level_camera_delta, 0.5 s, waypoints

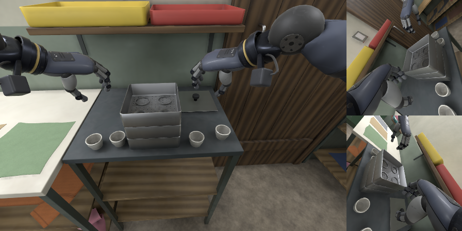R 99 224 390, -2 93 36, -88 -19 44, 48, tips 15 15 124, 21 78 126, 4 79 125, -13 79 122, -28 81 110. L -218 224 370, -2 93 36, -78 21 -59, 48, tips 15 -15 124, 21 -78 126, 4 -78 126, -12 -79 122, -28 -81 109. Base. Head 0 40. Camera 422, 0 64 77, 100 0 0

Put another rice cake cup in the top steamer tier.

R536521495479528506511t500493500i500507500m500506500r500507500l500506500 L476521489480471490511t500507500i500493500m500493500r500493500l501495500 B500500500 E501500
